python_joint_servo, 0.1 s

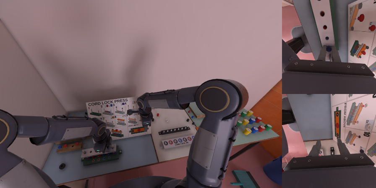R joints -20 28 0 107 -23 55 -55, 419 -105 156, 0 0 -100, 100 0 0, 52. L joints -17 25 -2 125 -30 39 115, 349 140 99, 0 0 -100, 97 -26 0, 16. Torso joints 493. Base. Camera 57 -15 735, 76 -14 -64, -18 -98 0
right.servo_j([-0.353, 0.493, -0.002, 1.862, -0.404, 0.954, -0.956])
right.gripper.move(0.052)
left.servo_j([-0.295, 0.436, -0.032, 2.185, -0.527, 0.684, 2.014])
left.gripper.move(0.016)
torso.move(0.493)
base.move(0.000, 0.000, 0.000)

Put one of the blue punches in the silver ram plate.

left.servo_j([-0.295, 0.441, -0.035, 2.187, -0.530, 0.678, 2.016])
left.gripper.move(0.000)
